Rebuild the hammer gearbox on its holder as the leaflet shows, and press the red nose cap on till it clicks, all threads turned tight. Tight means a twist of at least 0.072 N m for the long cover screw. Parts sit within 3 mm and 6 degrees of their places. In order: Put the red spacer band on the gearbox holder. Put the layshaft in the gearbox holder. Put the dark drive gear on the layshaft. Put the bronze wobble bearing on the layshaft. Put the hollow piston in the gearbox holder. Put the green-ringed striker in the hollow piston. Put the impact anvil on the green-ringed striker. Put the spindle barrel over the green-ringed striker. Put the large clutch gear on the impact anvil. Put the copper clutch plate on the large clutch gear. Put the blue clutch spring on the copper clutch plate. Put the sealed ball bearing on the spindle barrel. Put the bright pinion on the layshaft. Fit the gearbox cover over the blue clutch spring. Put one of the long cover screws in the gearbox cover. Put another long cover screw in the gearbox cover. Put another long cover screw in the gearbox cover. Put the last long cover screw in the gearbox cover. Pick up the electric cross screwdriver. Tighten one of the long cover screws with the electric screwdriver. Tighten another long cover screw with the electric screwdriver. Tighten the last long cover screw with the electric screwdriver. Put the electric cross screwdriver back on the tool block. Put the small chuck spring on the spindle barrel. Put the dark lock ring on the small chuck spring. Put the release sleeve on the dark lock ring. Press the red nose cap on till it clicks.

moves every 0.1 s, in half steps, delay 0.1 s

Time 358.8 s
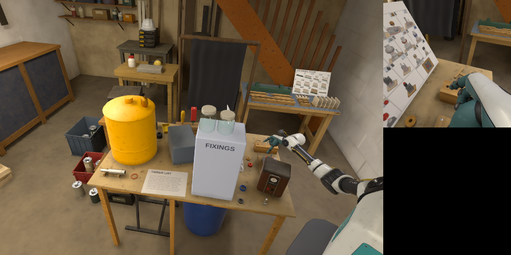C535 R637725525446584508514499599071t515488623i515605624m506543574r490541566l479539560e676687417

B549532467
B548531469
B546530469
B542528471
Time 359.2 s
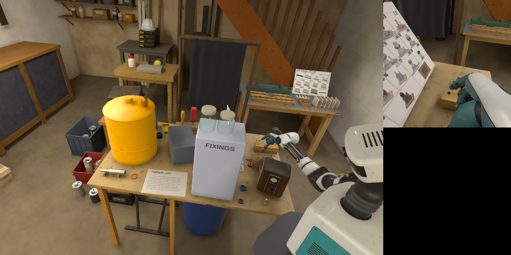C535 R633725531447584513523499597071t515488623i515605624m506543574r490541566l479539560e661687419

B538526474
B534523478
B529519481
B524515484
